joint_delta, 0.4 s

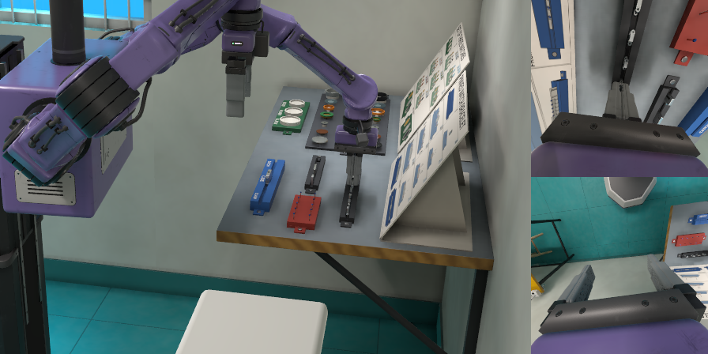R joints 138 46 83 103 76 140 -172, 387 -173 391, 0 0 -100, 0 100 0, 94. L joints 120 6 -9 69 23 -60 88, 607 346 35, 0 0 -100, -100 8 0, 4. Torso joints 714. Base. Camera 530 -1562 868, -6 91 -40, 100 8 3

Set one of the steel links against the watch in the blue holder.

L609498483632487528474496 B500500500
